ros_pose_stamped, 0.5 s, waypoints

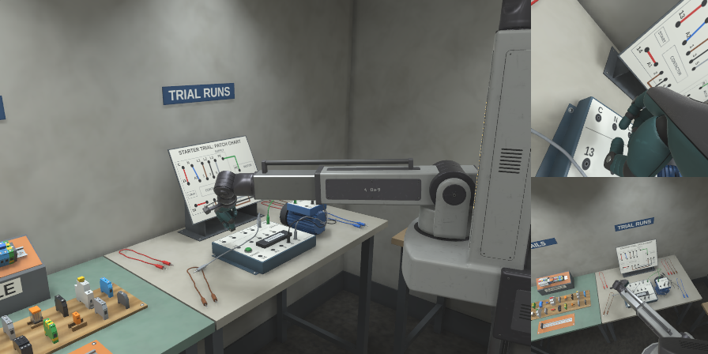R 740 6 107, -22 -24 -94, 80 -60 -3, 1, tips 18 33 104, 19 62 104, 6 37 87, -9 32 78, -18 32 70. Base. Camera 34 1213 667, 41 -88 -26, -91 -42 -1
pose: {position: {x: 0.7401, y: 0.0058, z: 0.1065}, orientation: {x: 0.881, y: 0.443, z: -0.157, w: 0.059}}
gripper: {position: 0.0010}
thumb: {thumb_x: 0.0177, thumb_y: 0.0335, thumb_z: 0.1039}
index: {index_x: 0.0189, index_y: 0.0624, index_z: 0.1043}
middle: {middle_x: 0.0063, middle_y: 0.0366, middle_z: 0.0869}
ring: {ring_x: -0.0088, ring_y: 0.0317, ring_z: 0.0779}
little: {little_x: -0.0183, little_y: 0.0320, little_z: 0.0704}
base: {forward: 0.0000, left: 0.0000, turn_left: 0.000}

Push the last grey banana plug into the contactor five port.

pose: {position: {x: 0.7425, y: 0.1041, z: 0.0672}, orientation: {x: 0.864, y: 0.499, z: -0.053, w: 0.027}}
gripper: {position: 0.0012}
thumb: {thumb_x: 0.0178, thumb_y: 0.0327, thumb_z: 0.1032}
index: {index_x: 0.0189, index_y: 0.0628, index_z: 0.1044}
middle: {middle_x: 0.0055, middle_y: 0.0361, middle_z: 0.0866}
ring: {ring_x: -0.0089, ring_y: 0.0311, ring_z: 0.0770}
little: {little_x: -0.0178, little_y: 0.0321, little_z: 0.0703}
base: {forward: 0.0001, left: 0.0000, turn_left: 0.000}
